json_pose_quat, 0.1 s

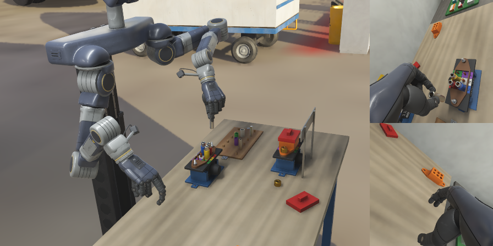R 383 -392 1007, 0 0 -100, 100 1 0, 69, tips 15 5 125, 24 88 126, 6 89 126, -10 40 66, -21 39 60. L 369 86 1070, 1 0 -100, -72 70 0, 3, tips 16 -33 124, 16 -58 126, 7 -45 63, -10 -43 56, -22 -41 51. Base. Camera 992 -1176 1668, -47 79 -40, 87 48 -7
{"right": {"position": [0.383, -0.392, 1.007], "rotation": [0.000, -0.702, -0.712, 0.001], "gripper": 0.069, "thumb": [0.015, 0.005, 0.125], "index": [0.024, 0.088, 0.126], "middle": [0.006, 0.089, 0.126], "ring": [-0.010, 0.040, 0.066], "little": [-0.021, 0.039, 0.060]}, "left": {"position": [0.369, 0.086, 1.070], "rotation": [0.004, -0.388, 0.922, 0.001], "gripper": 0.003, "thumb": [0.016, -0.033, 0.124], "index": [0.016, -0.058, 0.126], "middle": [0.007, -0.045, 0.063], "ring": [-0.010, -0.043, 0.056], "little": [-0.022, -0.041, 0.051]}, "base": [0.000, 0.000, 0.000]}

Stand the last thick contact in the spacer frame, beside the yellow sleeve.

{"right": {"position": [0.383, -0.392, 1.006], "index": [0.024, 0.089, 0.126], "little": [-0.022, 0.039, 0.060]}, "left": {"position": [0.361, 0.037, 1.073], "rotation": [0.002, -0.390, 0.921, -0.001], "gripper": 0.000, "thumb": [0.017, -0.044, 0.121], "index": [0.018, -0.048, 0.121], "ring": [-0.010, -0.042, 0.056], "little": [-0.022, -0.041, 0.052]}}
